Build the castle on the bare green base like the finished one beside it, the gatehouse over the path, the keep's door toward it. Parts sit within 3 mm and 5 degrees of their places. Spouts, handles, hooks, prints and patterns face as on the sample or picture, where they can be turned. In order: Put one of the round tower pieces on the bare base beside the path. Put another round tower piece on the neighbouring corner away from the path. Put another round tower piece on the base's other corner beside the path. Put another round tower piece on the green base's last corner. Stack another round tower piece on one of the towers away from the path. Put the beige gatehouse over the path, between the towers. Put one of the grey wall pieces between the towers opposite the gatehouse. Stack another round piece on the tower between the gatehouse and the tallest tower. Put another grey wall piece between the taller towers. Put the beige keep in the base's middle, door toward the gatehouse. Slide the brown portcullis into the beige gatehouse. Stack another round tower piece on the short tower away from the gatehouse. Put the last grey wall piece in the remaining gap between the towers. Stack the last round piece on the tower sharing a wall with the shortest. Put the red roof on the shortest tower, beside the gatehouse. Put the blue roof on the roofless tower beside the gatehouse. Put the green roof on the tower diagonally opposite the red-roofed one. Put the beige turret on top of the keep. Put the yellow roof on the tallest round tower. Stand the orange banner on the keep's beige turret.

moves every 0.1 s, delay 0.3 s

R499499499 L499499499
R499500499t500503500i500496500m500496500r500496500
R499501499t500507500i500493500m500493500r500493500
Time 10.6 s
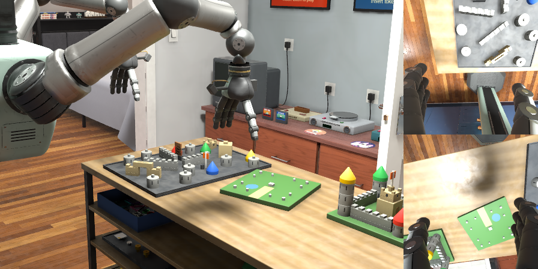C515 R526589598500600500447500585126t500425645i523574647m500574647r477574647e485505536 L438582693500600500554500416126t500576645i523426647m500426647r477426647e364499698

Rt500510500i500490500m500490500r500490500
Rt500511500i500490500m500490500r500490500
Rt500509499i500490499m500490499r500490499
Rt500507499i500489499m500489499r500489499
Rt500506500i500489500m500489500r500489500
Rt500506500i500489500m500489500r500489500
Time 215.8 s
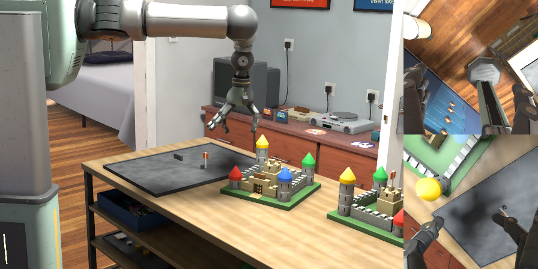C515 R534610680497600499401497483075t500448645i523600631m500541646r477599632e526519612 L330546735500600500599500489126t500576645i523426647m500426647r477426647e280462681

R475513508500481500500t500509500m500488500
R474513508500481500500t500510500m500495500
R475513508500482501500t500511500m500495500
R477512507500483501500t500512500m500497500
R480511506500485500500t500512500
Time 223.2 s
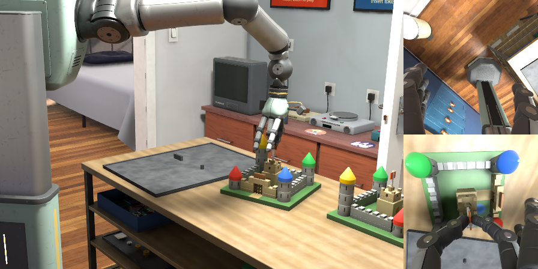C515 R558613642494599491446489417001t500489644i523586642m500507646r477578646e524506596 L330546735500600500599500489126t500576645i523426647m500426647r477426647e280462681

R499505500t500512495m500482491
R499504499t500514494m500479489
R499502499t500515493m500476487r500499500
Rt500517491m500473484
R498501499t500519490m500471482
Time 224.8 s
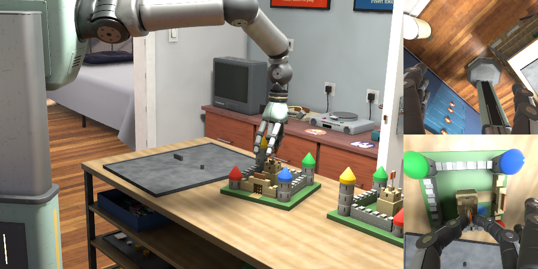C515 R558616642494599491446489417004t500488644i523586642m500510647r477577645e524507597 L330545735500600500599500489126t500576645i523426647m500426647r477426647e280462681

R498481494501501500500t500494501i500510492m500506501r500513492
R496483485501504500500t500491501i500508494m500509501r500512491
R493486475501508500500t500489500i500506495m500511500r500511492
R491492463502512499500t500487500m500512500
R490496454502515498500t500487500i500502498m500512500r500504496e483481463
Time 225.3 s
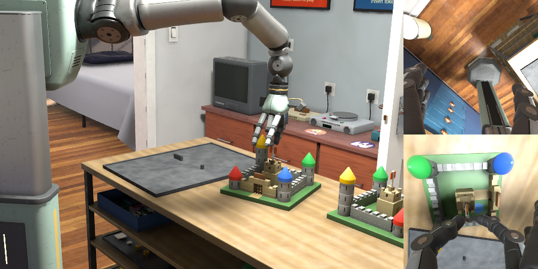C515 R558609641495600492445490417019t500480645i523597634m500517646r477593637e523504594 L330546735500600500599500489126t500576645i523426647m500426647r477426647e280462681

R488499451502516498500t500487500m500512500e481485462
R488502450502517498500t500487500i500503497m500512500r500501499e479487463
R489503451502516498500t500487500m500513500r500504496e478489466
R489502453502515499500t500487500m500513500r500504496e478491469
R490501457502514499500t500487500i500504497m500512500r500504496e479493472
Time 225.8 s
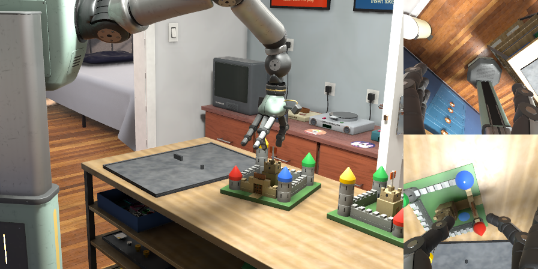C515 R553606619496600496425494434052t500464645i523600631m500533647r477599632e515494577 L330545734500600500599500489126t500576645i523426647m500426647r477426647e280462681

R491501462501513498500t500487500m500512500r500502498e481495476
R492502469501510498500t500486500i500502498m500512500
R494501475500508499500t500487500m500512500
R496501484500505499500t500488500m500512500
R497501491500503500500t500487500m500512500
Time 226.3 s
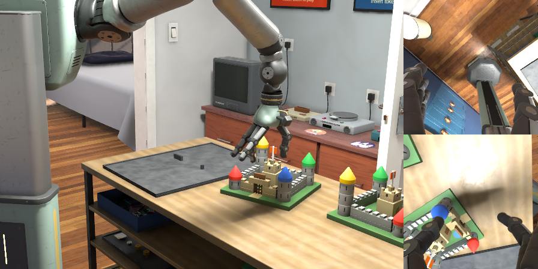C515 R547608596498600500410498456088t500446645i523603629m500552647r477599632e503490561 L330545735500600500599500489126t500576645i523426647m500426647r477426647e280462681

R498500496t500490500m500512499
Rt500494501m500509500
R499499498t500496500m500505500
Rt500496499m500502500
Rt500497499
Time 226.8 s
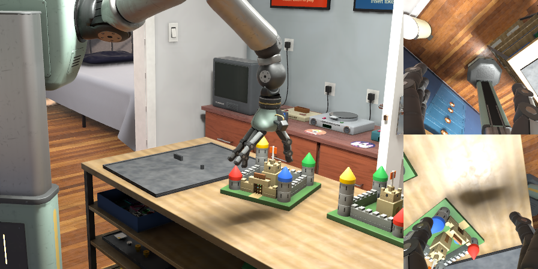C515 R546609591499600500407499462124t500429645i523603629m500570647r477599632e499489557 L330546735500600500599500489126t500576645i523426647m500426647r477426647e280462681

hold
hold
hold
hold
hold
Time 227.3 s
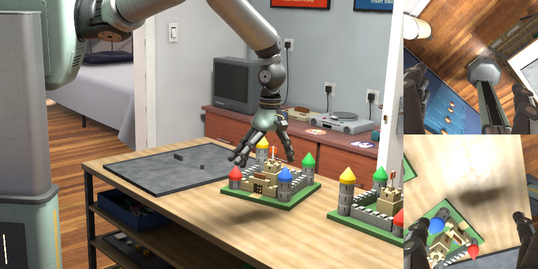C515 R546609590499600500407499462126t500425645i523603629m500574647r477599632e499489557 L330545735500600500599500489126t500576645i523426647m500426647r477426647e280462681

hold
hold
hold
hold
hold
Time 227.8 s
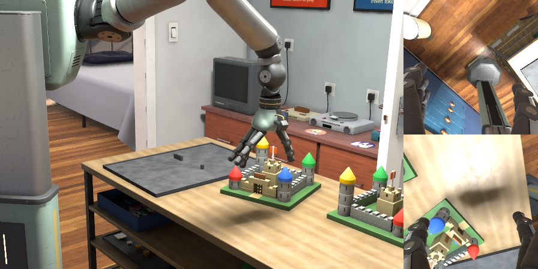C515 R546609590499600500407499462126t500424645i523603629m500574647r477599632e499489557 L330546735500600500599500489126t500576645i523426647m500426647r477426647e280462681

done
